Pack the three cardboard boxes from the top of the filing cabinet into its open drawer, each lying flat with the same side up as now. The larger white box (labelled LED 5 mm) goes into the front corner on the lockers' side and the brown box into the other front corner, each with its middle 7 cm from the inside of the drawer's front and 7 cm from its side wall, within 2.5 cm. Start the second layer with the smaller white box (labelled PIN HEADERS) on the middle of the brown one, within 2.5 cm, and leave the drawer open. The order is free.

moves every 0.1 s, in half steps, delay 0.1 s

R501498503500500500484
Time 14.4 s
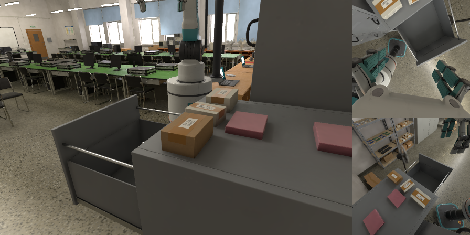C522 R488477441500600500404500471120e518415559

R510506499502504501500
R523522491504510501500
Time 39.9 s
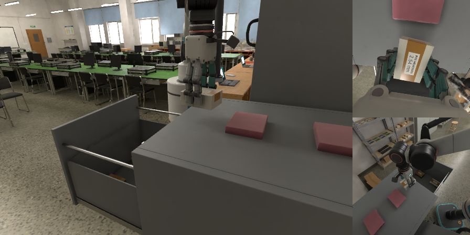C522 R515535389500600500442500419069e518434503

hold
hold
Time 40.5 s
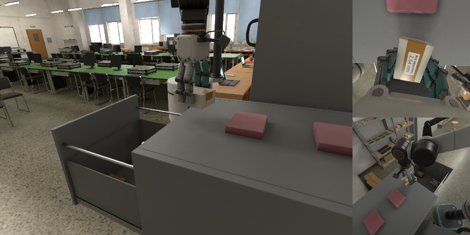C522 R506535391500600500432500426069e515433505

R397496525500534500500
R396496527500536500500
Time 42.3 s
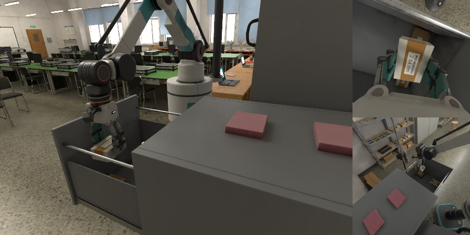C522 R436588399500600500409500541069e480461487

R468596498499512502500
R472594498499504502500
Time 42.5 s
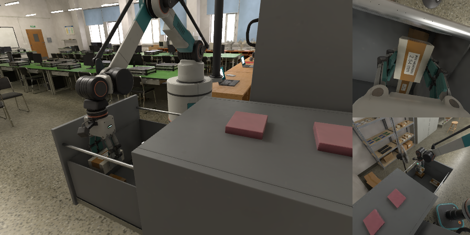C522 R432599399500600500411500546069e477469483

R482582498
R493566500
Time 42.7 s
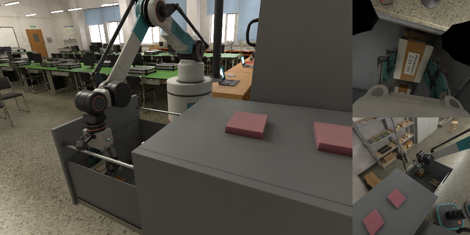C522 R429610398500600500412500547069e474477480

R498546503
R499528504500500500517
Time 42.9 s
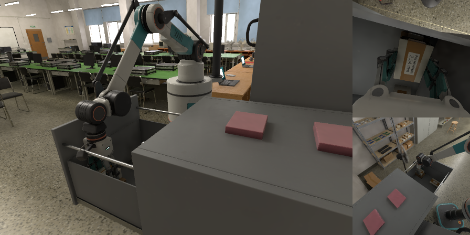C522 R429616398500600500412500547069e473481479

R501512503
hold
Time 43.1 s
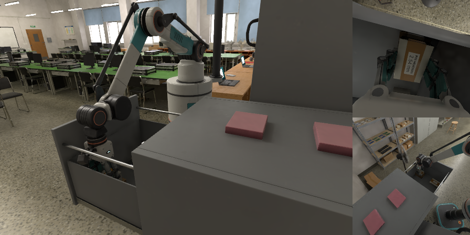C522 R429618398500600500412500547076e473483478

hold
hold
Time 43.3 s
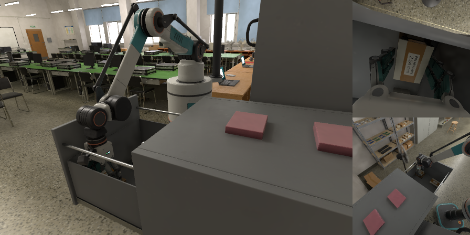C522 R429618398500600500412500547086e473483478

hold
R502472504
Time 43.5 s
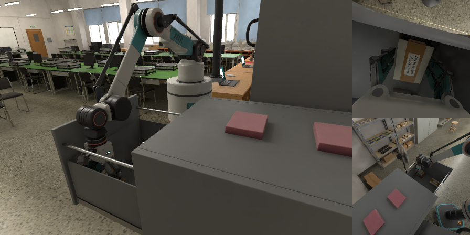C522 R429618398500600500412500547086e473483478

R502446504
R505420503
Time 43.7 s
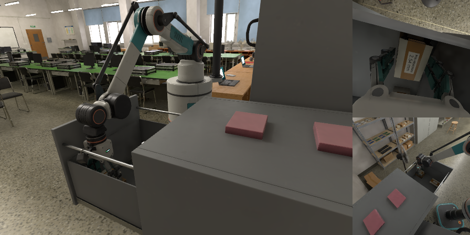C522 R429612398500600500412500547086e473479479

R511402502
R521394504
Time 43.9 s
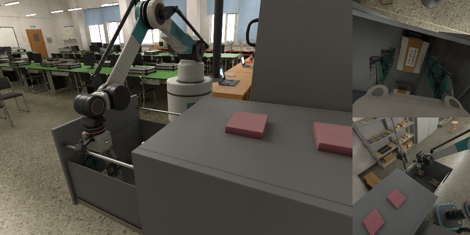C522 R430602398500600500412500547086e475472482

R529392503
R535390502
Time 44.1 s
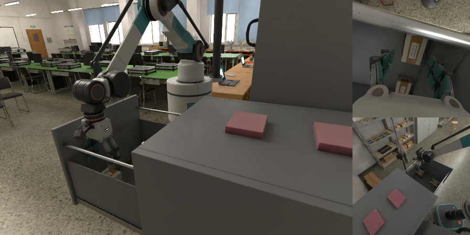C522 R433590398500600500412500547086e479464486

R538392504
R539392507
